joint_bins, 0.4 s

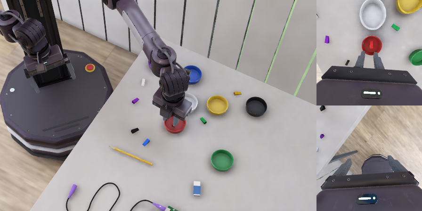R joints -6 7 -38 113 1 -90 38, 379 -1 890, 22 13 -97, 1 -99 -13, 110. L joints 35 5 8 55 -7 -90 -55, 615 304 856, 0 0 -100, 80 60 0, 26. Torso joints 819. Camera 1306 -24 2219, -47 19 -86, 35 94 2

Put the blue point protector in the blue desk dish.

128 128 128 128 128 128 128 255 140 116 108 113 126 132 131 60 128
